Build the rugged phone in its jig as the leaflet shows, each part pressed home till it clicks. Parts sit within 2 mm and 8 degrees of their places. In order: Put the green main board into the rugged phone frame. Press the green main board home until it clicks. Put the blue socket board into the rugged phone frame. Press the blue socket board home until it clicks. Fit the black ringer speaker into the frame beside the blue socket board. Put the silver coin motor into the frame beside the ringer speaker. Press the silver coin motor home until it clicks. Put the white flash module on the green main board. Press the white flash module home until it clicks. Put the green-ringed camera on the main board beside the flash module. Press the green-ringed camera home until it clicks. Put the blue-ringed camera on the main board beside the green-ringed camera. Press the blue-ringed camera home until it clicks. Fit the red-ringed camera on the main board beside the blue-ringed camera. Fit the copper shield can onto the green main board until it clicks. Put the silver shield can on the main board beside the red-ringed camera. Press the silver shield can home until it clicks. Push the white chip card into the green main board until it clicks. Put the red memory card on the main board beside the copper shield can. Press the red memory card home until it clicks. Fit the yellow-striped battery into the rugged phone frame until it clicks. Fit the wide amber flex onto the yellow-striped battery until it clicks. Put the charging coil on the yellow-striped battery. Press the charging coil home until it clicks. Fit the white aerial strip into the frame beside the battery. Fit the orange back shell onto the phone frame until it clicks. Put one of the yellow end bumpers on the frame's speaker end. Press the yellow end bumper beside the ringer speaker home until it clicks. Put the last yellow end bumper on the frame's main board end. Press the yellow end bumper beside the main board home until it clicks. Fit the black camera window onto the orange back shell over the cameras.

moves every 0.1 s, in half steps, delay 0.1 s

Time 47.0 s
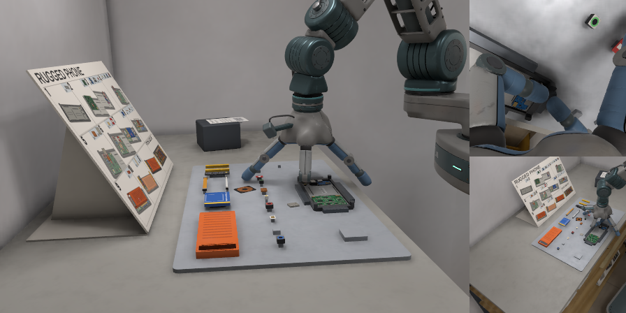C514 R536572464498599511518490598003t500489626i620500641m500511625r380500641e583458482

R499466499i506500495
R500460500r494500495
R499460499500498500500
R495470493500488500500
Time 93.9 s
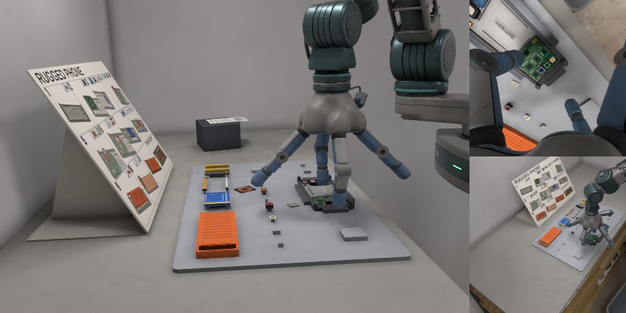C514 R541561424500600500503500400113t500432661i624500638m500564661r376500638e582457469

hold
hold
R497496500t500505500m500495500
R492494501t500512500m500488500
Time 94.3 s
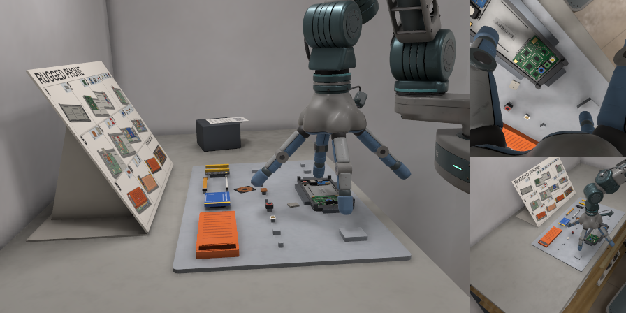C514 R541561424500600500503500400160t500406658i624500638m500593658r376500638e582457469

R483492501m500488500
R477494501t500510499m500489499
R475494502t500510499m500489499
R475494502t500511500m500489500
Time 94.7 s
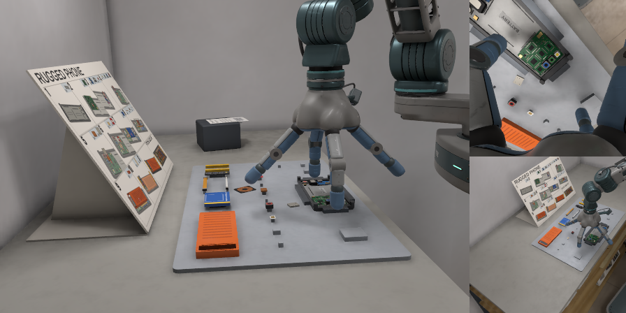C514 R538560424500600500503500400142t500419658i624500638m500580658r376500638e581458469

R475496502t500512500m500488500
R475498502t500512500m500487500
R473496500t500511500m500488500
R475496502t500512500m500488500
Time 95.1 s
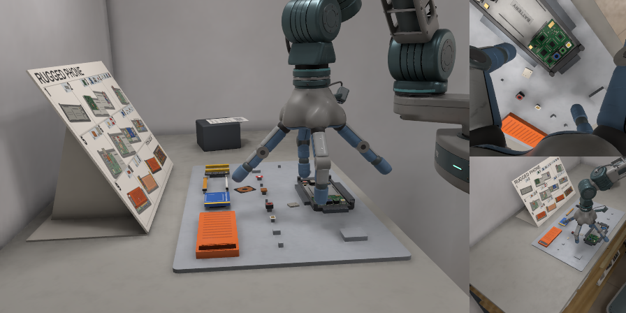C514 R532559424500600500503500400113t500434658i624500638m500566657r376500638e578459468

R475498502t500512500m500488500
R475500502t500512500m500488500
R473500500t500512500m500488500e486512495
R475500502t500512500m500488500e487512497
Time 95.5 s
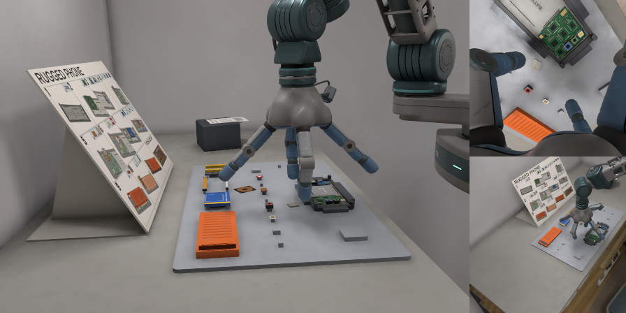C514 R528558425500600500503500400088t500447658i624500638m500554657r376500638e575460467

R475500502t500512500m500488500e486510495
R476500500t500513500m500488500e484508494
R474502499t500513500m500488500e484510494
R475502502t500513500m500488500e486514498
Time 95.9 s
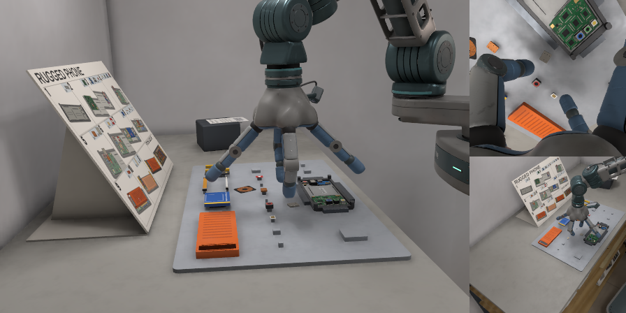C514 R521558425500600501503501400055t500464658i624500638m500538658r376500638e572462466

R475502502t500513500m500488500e484514497
R475504502t500513500m500488500e484506494
R475506502t500506500m500487500e484508494
R476506500t500505500m500494500
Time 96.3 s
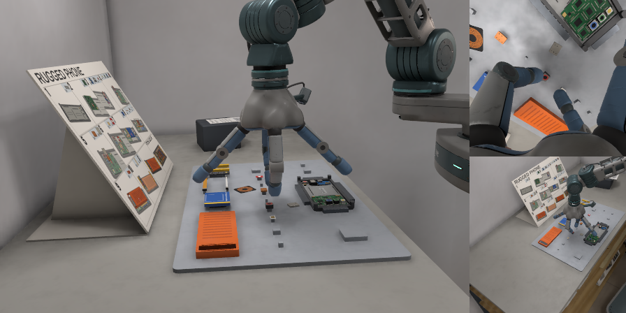C514 R516559425500600501503500400025t500480658i624500638m500524658r376500638e568465465

R482504503m500494500
R489506501t500505498i499500501m500496498r501500501
Rt500502499m500499499
Rt500500499m500499500
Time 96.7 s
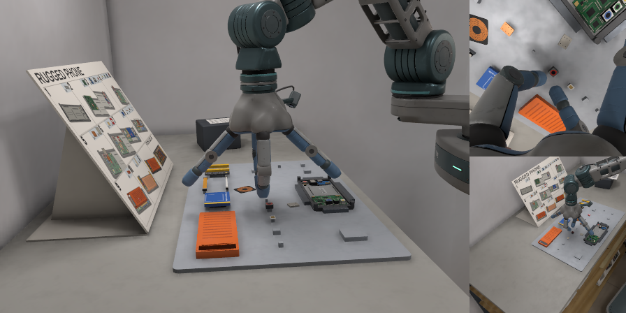C514 R512560425500600501503500400011t500485658i624500638m500516658r376500638e565467464

Rt500499501
R500500500r500500499
Ri500500499
R510504501500498500500r499500499
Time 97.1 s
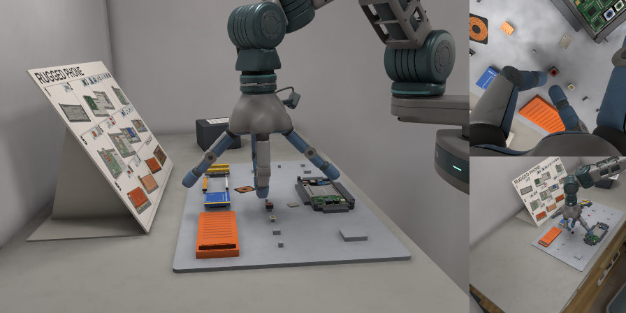C514 R512560425500600501503500400010t500486658i624500639m500515658r377500639e565467464

R518510500
R518512500
R511512499i499500501
R503512500i499500502
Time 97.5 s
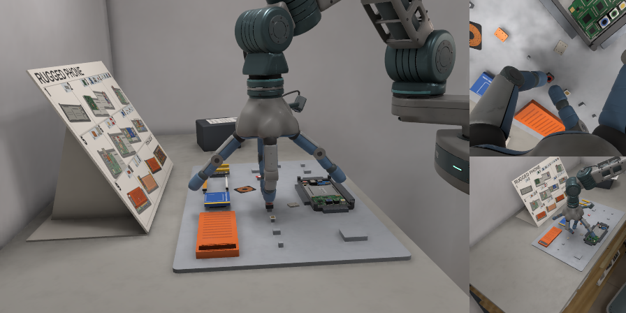C514 R515562425500600501504501400010t500486658i623500638m500515658r375500638e567466464

R501512501
R500510500i501500499
R500506500
hold
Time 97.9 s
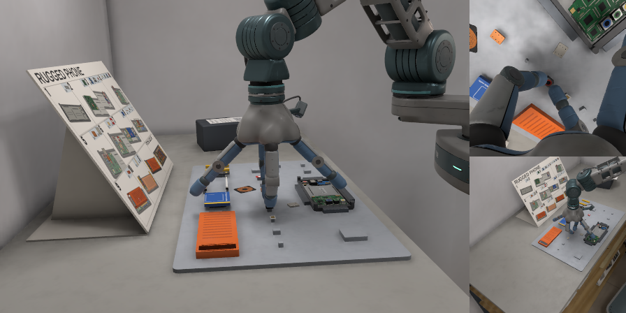C514 R515565425500600501504501400010t500486658i623500639m500515658r376500638e566467464

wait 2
Rt500506500m500495500
hold
Rt500506500m500495500
Rt500505500m500495500
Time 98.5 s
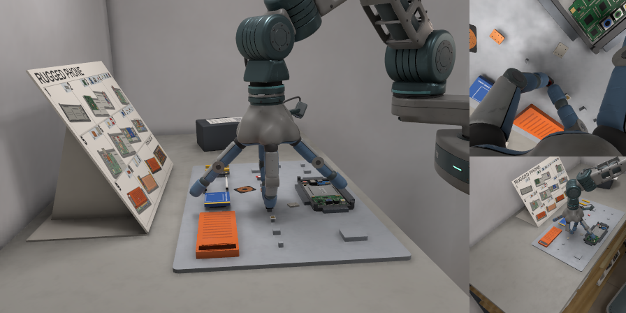C514 R515565425500600501504501400005t500488658i624500638m500513658r376500638e566467464

Rt500505498m500493497r501500501
Rt500515491i497500502m500479487r505500505
Rt500523484i494500505m500467475r507500506
Rt500525482i493500506m500464471r507500506
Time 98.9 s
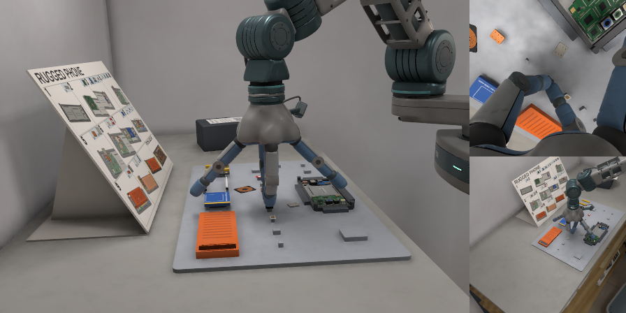C514 R515565425500600500504500400000t500494657i623500639m500508657r377500639e566467464

R500498500i493500505r507500505
R500494500i493500505r507500505
R500486500i493500505r507500505
R500480500i493500505r507500505
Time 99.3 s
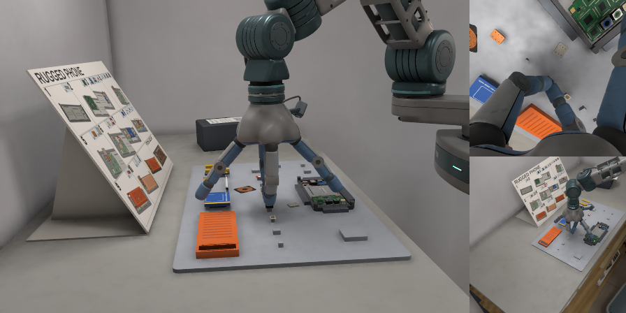C514 R515565425500600501504501400000t500495657i616500645m500508657r384500645e566467464

R507480501i493500505r507500505
R519484503i493500504r507500504
R539486505i493500504r506500504
R558488506i493500504
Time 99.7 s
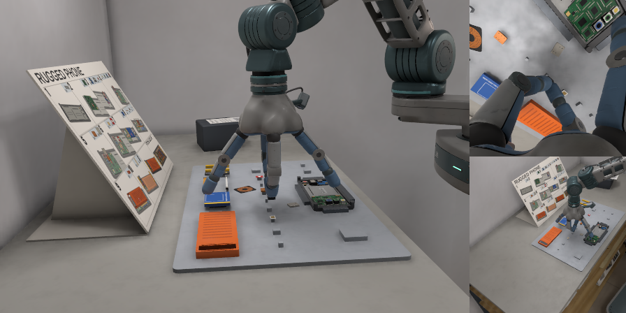C514 R517560425500600500504500400000t500495657i607500651m500508657r393500651e568465465

R573492508i493500504r504500502
R577498509r501500500
R567504509
R547508504r502500500
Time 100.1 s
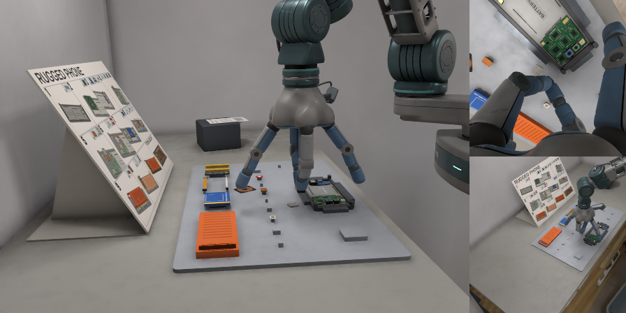C514 R531559427500600500504500400000t500495657i599500655m500508657r399500654e578459469

R526510504r503500501
Rr504500502
R503500500
Rr502500501
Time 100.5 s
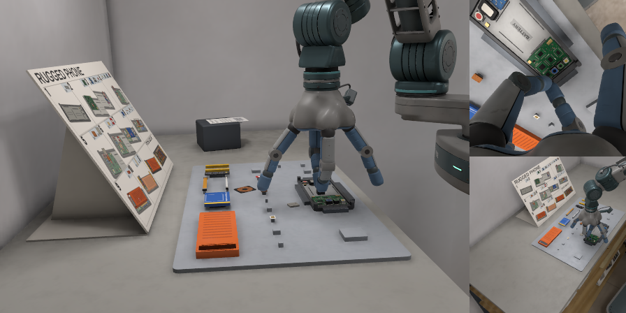C514 R538560428500600500504500400000t500495657i598500656m500508657r401500655e582457471

R500500500
R499508501
R499522501500502500500
R499526501
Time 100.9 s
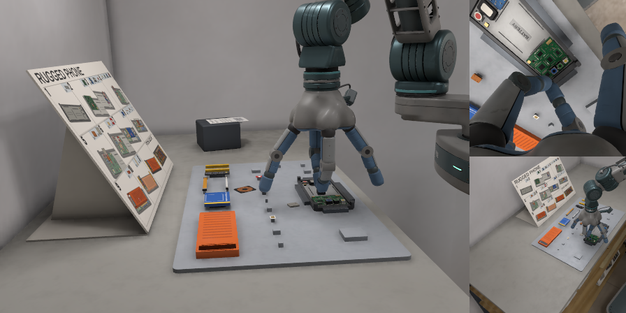C514 R538560428500600500504500400000t500495657i598500656m500508657r403500656e581458471

R500520500
R500512500
R500510500
R500510500
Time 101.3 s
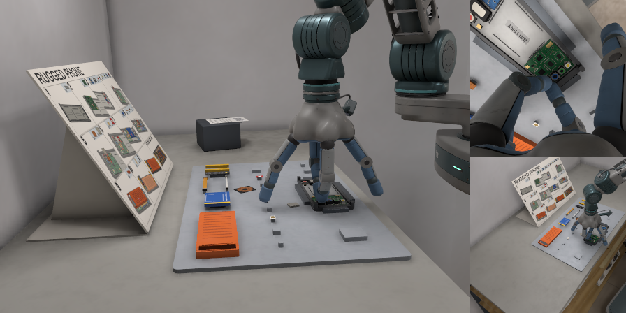C514 R538565428500600501503501400000t500495657i598500656m500508657r403500656e580459469

R500514500
R500514500
hold
hold
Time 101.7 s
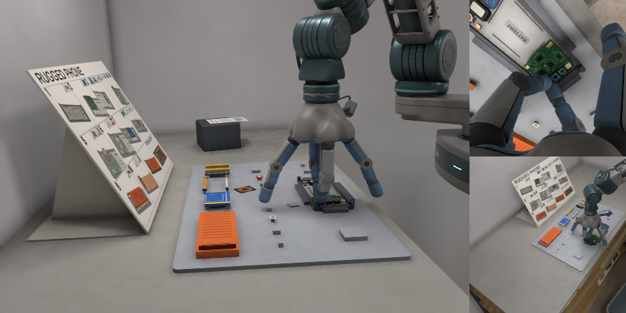C514 R538566428500600500503500400000t500495657i598500656m500508657r403500656e580459469

hold
R500506500t500521485i502500499m500468475r497500499
R500500500t500510492i512500493m500482487r487500493
R500498500t500496499i515500491m500500498r481500488
R500496500t500491501i520500486m500507501r479500486
R500484500i514500490r484500488
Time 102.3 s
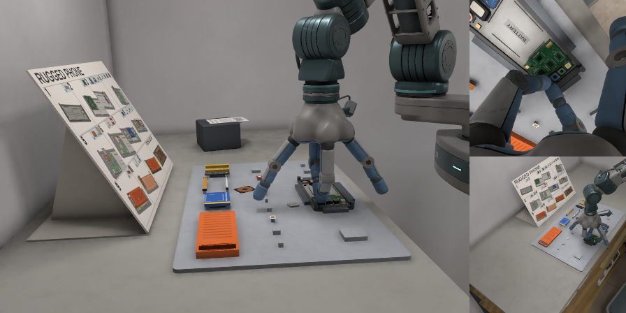C514 R538566428500600500503500400000t500492656i609500650m500508656r389500648e580459469

R499474501499502501500i512500491
R495476506499510501500i507500494r495500496
R488484513500524500500
R476488524500544497500
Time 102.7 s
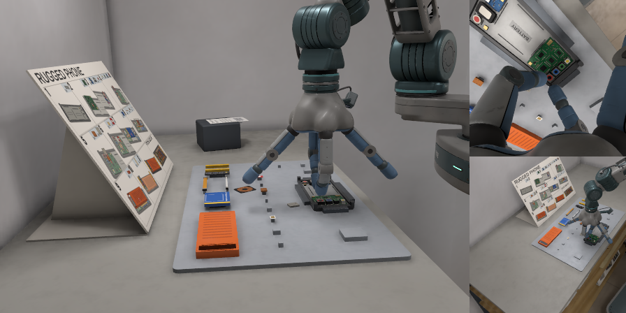C514 R537561429499600500497500400010t500485658i623500639m500514658r377500639e581457471

R468490533499562499500e491506519
R464492538500572500500e491508519
R463492539500574500500e487510518
R461494538500576500500
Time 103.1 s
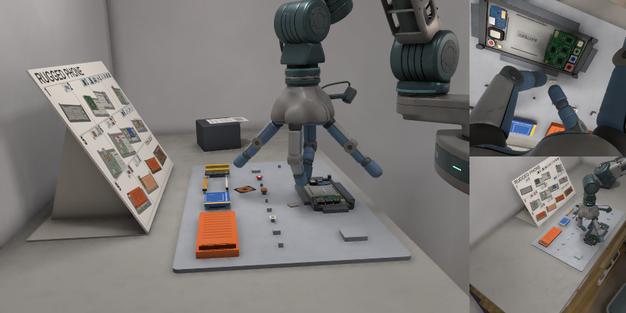C514 R530559436500600500453500412010t500485658i624500638m500514658r376500638e580458474

R463498539500576500500
R460502539500574500500
R460502539500574500500
R461502538501574501500
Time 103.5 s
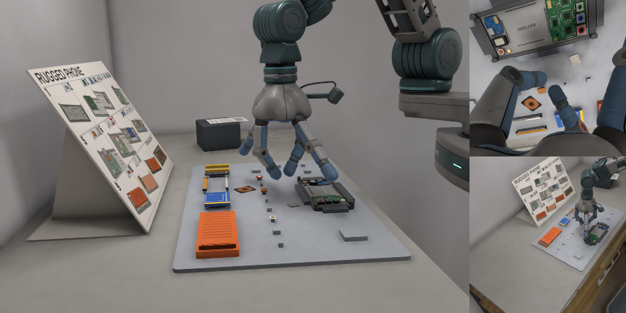C514 R522559444500600500413500451010t500485658i624500638m500514658r376500638e576459478

R467506535501570501500
R475510526500552500500
R481508518500534500500
R492504509500516500500
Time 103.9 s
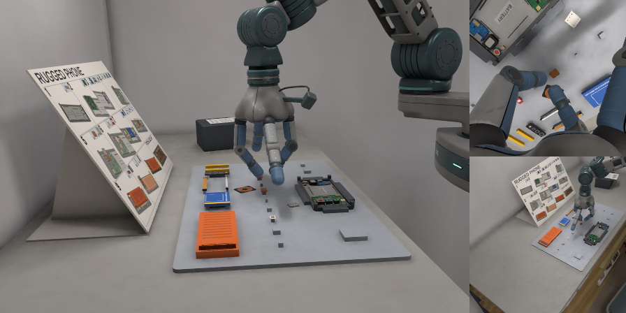C514 R515560451500600500400500494010t500485658i624500638m500514658r376500638e572461480

hold
hold
R500500500
R500502497
R499508489500498500500
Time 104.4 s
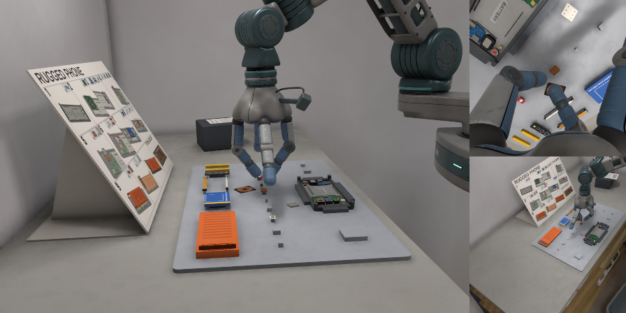C514 R515560452500600500400500498010t500485658i624500638m500514658r376500638e571461480

R500514482500496500500
R499516483
R499514489
R500514494
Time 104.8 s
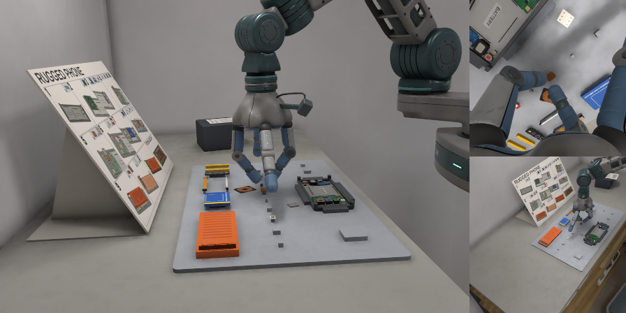C514 R514563449500600500400500496010t500485658i624500638m500514658r376500638e570462478

R501514499
R500510500
R500506500
hold
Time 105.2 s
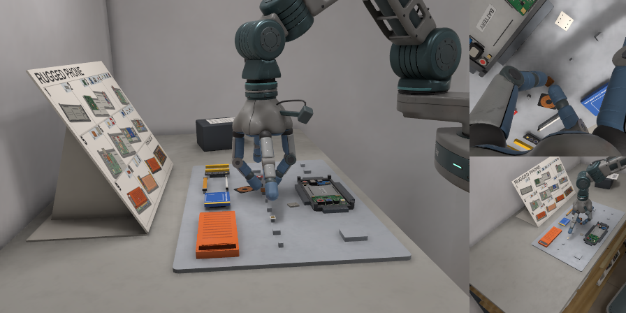C514 R514566448500600500400500496010t500485658i624500638m500514658r376500638e569463477

hold
hold
Rt500505500m500494500
hold
Rt500505500m500494500
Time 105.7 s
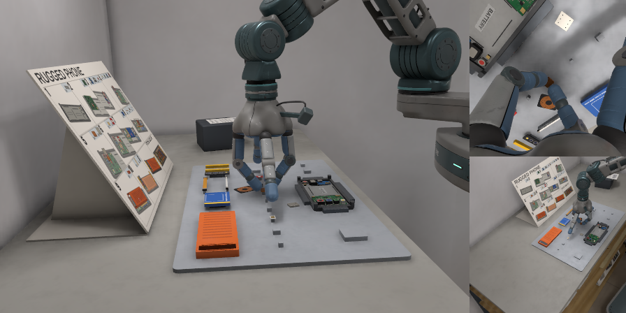C514 R514566448500600500400500496005t500488658i624500638m500512658r376500638e569464477

Rt500506500m500495500
Rt500511494i498500501m500483490r501500501
Rt500522485i495500504m500467475r504500504
Rt500530476i493500506m500456460r507500506
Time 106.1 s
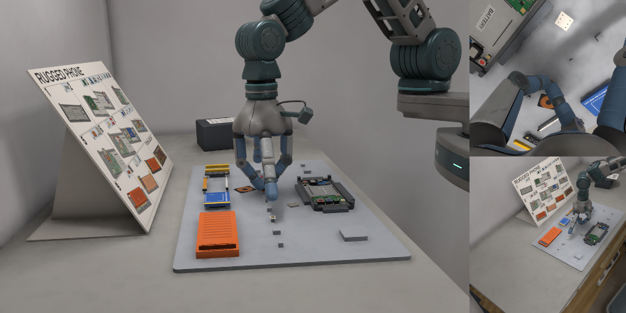C514 R514566448500600500400500496000t500493657i623500639m500507658r376500639e569463477

Rt500529478i493500505m500458462r507500506
R500498500i493500505r507500506
R500494500i493500505r507500505
R500486500i493500505r507500505
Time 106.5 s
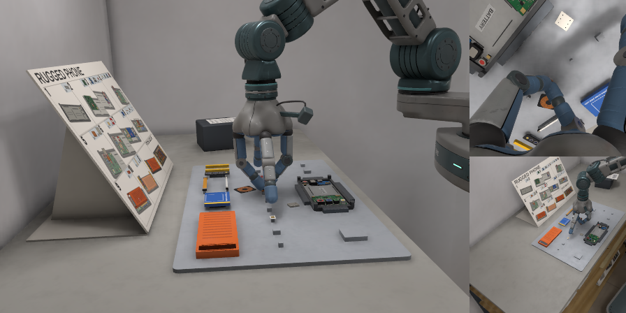C514 R514566448500600500400500496000t500494656i615500645m500506657r384500645e569463477

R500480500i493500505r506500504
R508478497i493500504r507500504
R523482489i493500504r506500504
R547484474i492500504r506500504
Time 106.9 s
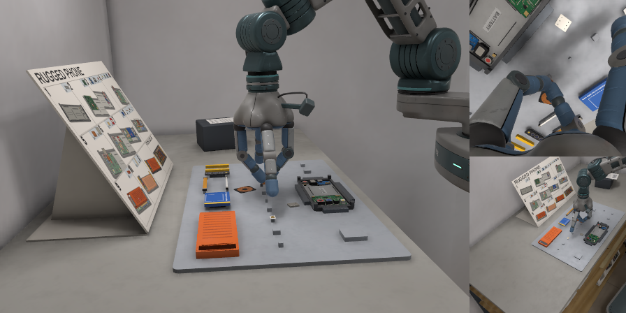C514 R516562447500600500400500496000t500494656i607500651m500506657r393500651e570462477

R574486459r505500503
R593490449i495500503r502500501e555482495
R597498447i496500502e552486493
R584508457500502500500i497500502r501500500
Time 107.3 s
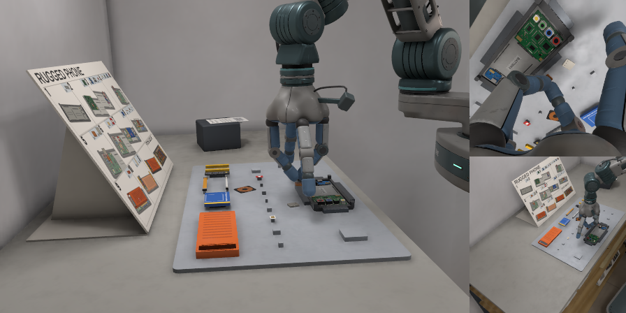C514 R532559438500600500400500496000t500494656i600500654m500506657r397500654e580457477

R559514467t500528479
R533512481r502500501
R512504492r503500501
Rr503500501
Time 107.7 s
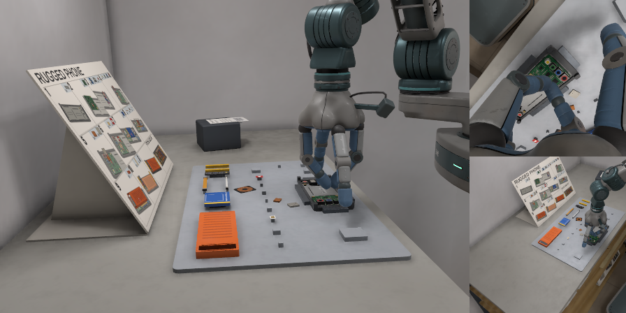C514 R543562432499600500400499497000t500494656i598500656m500506657r399500654e586456474

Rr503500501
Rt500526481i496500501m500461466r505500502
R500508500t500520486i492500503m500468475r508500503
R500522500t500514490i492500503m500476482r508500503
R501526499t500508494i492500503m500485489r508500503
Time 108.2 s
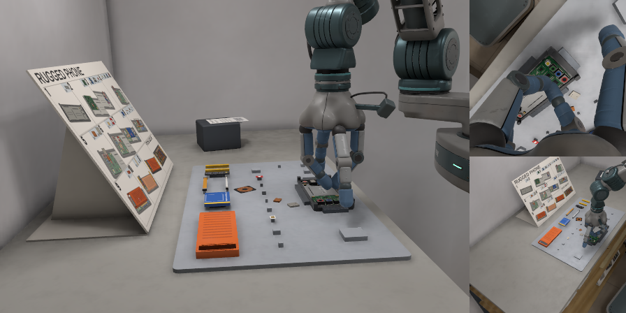C514 R543562432500600500400500497000t500494656i595500656m500506657r403500656e585456474

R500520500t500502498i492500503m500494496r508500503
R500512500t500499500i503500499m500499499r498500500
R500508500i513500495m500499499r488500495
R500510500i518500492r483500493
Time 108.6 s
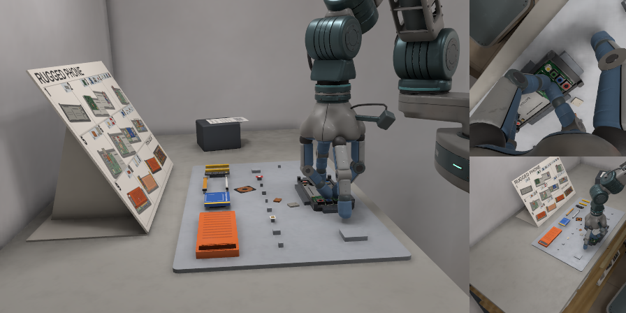C514 R543566432500600500400500497000t500492656i587500660m500507657r412500659e584457473

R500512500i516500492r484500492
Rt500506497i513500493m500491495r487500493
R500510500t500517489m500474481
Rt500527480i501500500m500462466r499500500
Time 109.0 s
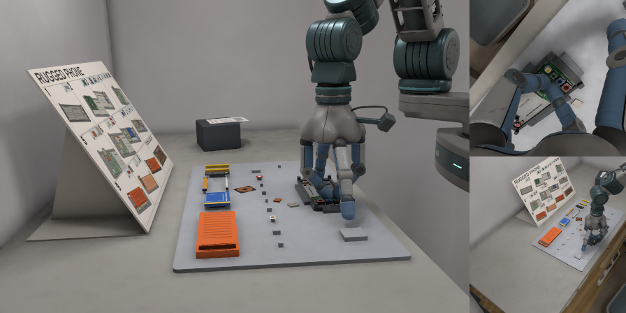C514 R543567432500600500400500497000t500492656i606500651m500507656r394500651e584458472

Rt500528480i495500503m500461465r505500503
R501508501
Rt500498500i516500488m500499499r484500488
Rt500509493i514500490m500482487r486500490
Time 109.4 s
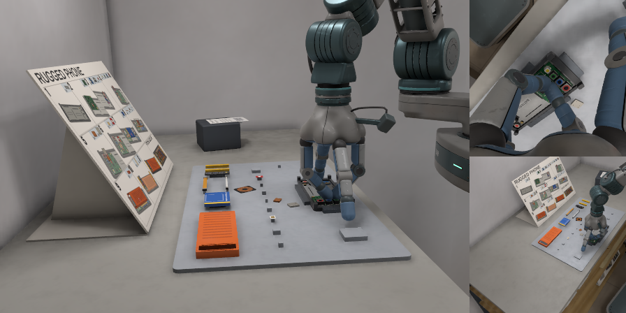C514 R543567432500600500400500497000t500494655i605500652m500505655r395500652e584458472

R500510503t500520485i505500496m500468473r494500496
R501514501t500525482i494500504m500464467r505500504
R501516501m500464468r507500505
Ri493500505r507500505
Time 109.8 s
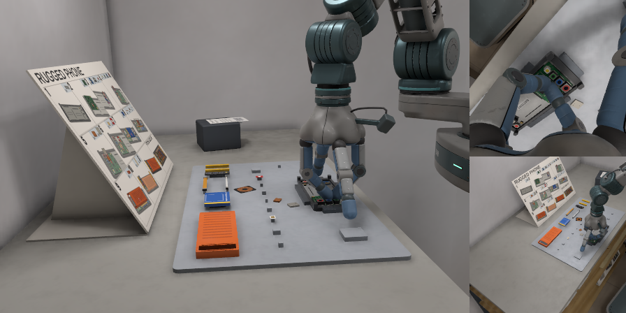C514 R543568432499600500400499497000t500493654i614500646m500505654r385500646e583458472

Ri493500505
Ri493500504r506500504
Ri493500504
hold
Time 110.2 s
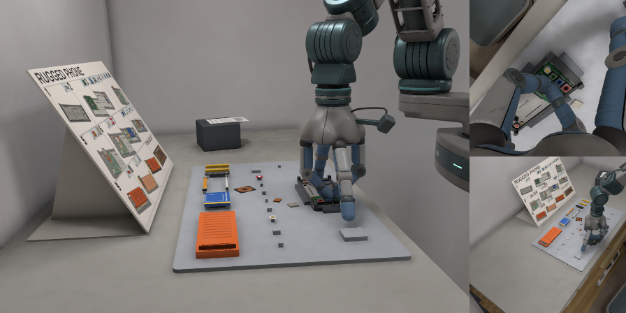C514 R543568432499600500400499497000t500493654i607500651m500505654r391500650e583458472

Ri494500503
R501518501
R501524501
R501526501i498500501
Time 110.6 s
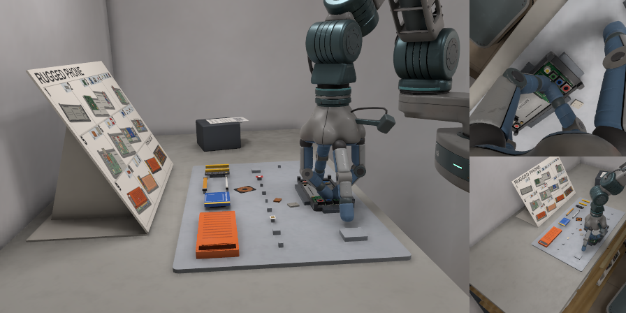C514 R543568432499600500400499497000t500493654i600500655m500505654r394500652e583458472

hold
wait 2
R501508501t500522486i502500499m500468473r498500499
R501494501t500511494i512500493m500482488r493500496
R501490501t500498501i518500489m500502500r490500493
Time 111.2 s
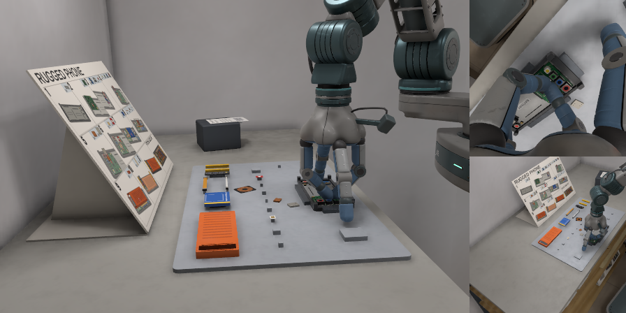C514 R543568432499600500400499497000t500493654i598500656m500505654r394500652e583458472

Rt500493503i519500488m500509503r485500488
R499492501i517500487
R497488500r491500492
R500480500
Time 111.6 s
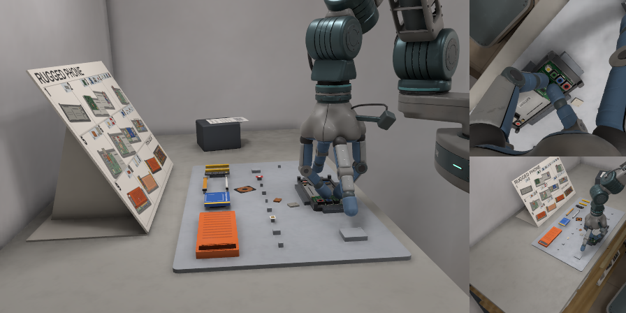C514 R543566432500600500400500497005t500487657i618500643m500511656r380500642e584457473

R500476500
R489480504500508500500
R474484509500520500500
R453488520501536499500
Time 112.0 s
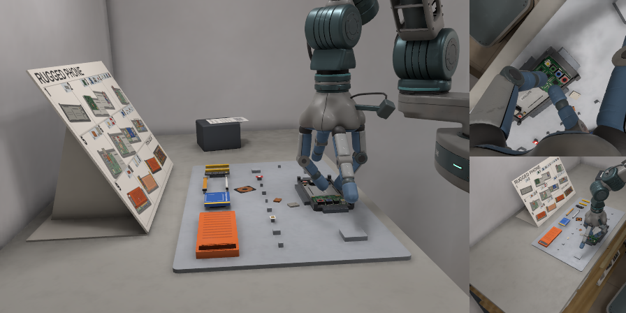C514 R543561432500600500400500499009t500486657i624500638m500514657r376500638e585456474

R436490527500548500500
R428496530500554500500
R431502527500552500500
R447508520500540500500
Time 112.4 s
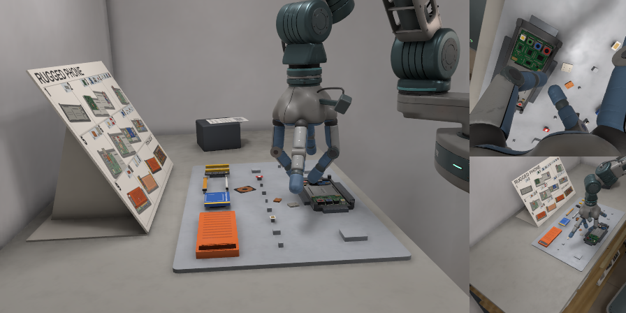C514 R530559437500600500405500531009t500486657i624500638m500514657r376500638e579457475

R465510515500526500500
R485508508501514501500
R494502500
hold
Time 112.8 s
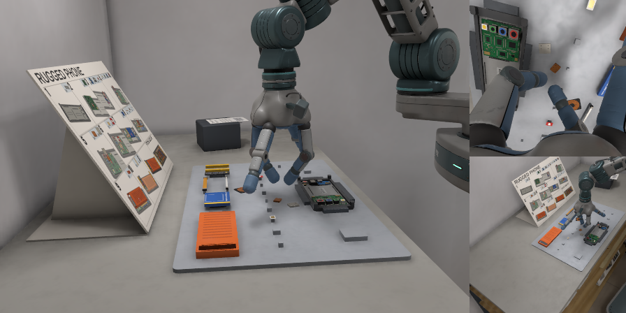C514 R522561441501600500414501551009t500486657i624500638m500514657r376500638e574460475

R500500500
R500502500499498501500
R495510490499488501500
R489518482500480500500
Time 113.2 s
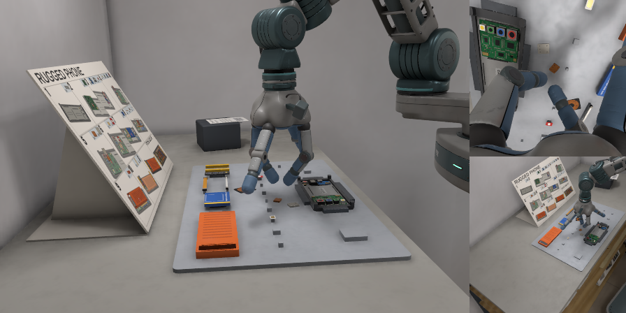C514 R522561441500600500414500551009t500486657i624500638m500514657r376500638e574460475

R489522482500482500500
R492520491500490500500
R497516497
R499514499
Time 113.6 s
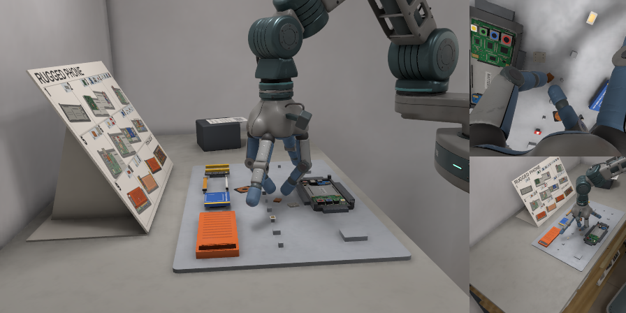C514 R520565438500600500409500541009t500486657i624500638m500514657r376500638e571462472

R500512500
R501506501
hold
R500500500
